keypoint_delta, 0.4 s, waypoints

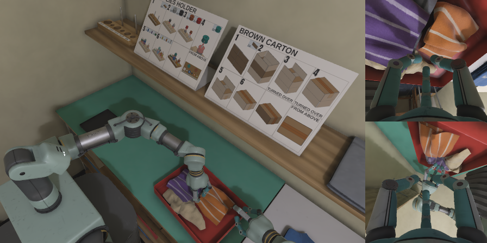R 268 854 372, -36 54 76, -90 1 -43, 35, tips 0 -26 147, 22 13 146, -22 12 146. L 132 966 493, 17 97 -18, 96 -12 24, 22, tips 0 19 147, 16 -9 146, -16 -9 146. Base. Camera 1043, 4 71 70, 100 -6 0

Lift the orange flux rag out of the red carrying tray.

R500500500505500502497500498t500500500i500500500m500500500 L521544484469511529477504532t500499500i500500500m501500500 B500500500
